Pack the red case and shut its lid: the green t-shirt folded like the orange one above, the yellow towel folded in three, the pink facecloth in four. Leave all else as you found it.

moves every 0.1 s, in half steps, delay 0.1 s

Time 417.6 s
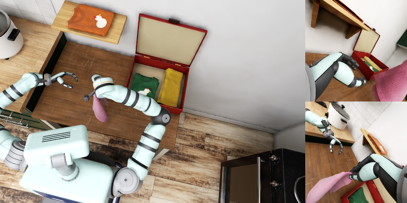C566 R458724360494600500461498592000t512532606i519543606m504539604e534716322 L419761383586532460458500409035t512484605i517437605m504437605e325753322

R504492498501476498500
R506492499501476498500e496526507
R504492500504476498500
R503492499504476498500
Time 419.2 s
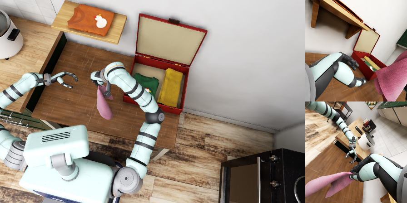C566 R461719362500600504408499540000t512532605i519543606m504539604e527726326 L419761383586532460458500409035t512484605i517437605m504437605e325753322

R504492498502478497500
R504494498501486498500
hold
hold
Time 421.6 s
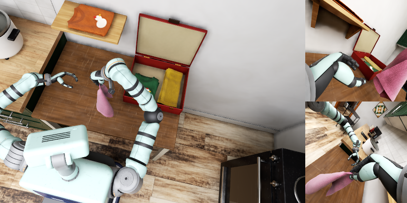C566 R461719363502600505404500529000t512532605i519543606m504539604e526725327 L419761383586531460458500409035t512484605i517437605m504437605e325753322

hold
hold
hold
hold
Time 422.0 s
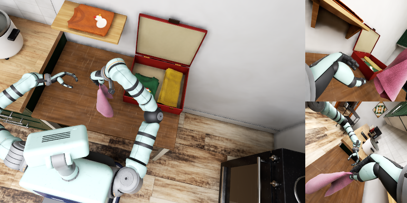C566 R461719363502600505404500529000t512532605i519543606m504539604e526725327 L419761383586531460458500409035t512484605i517437605m504437605e325753322

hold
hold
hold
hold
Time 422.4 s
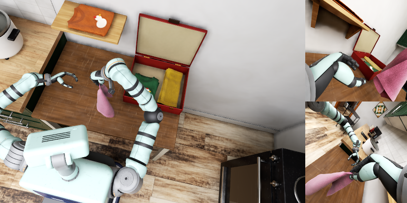C566 R461719363502600505404500529000t512532605i519543606m504539604e526725327 L419761383586531460458500409035t512484605i517437605m504437605e325753322

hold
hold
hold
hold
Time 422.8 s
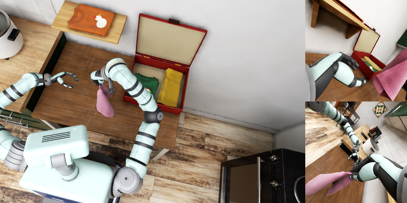C566 R461719363502600505404500529000t512532605i519543606m504539604e526725327 L419761383586532460458500409035t512484605i517437605m504437605e325753322

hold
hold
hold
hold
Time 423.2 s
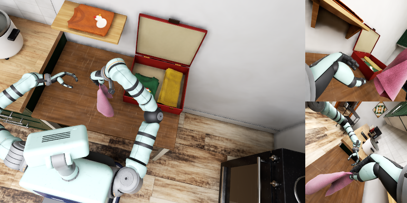C566 R461719363502600505404500529000t512532605i519543606m504539604e526725327 L419761383586531460458500409035t512484605i517437605m504437605e325753322

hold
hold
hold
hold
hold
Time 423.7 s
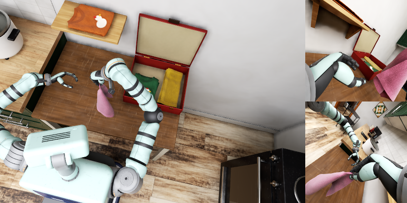C566 R461719363502600505404500529000t512532605i519543606m504539604e526725327 L419761383586531460458500409035t512484605i517437605m504437605e325753322

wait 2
R505496496500490500500
R508494498500482500500
R508494498502478501500
R508496498502478501500
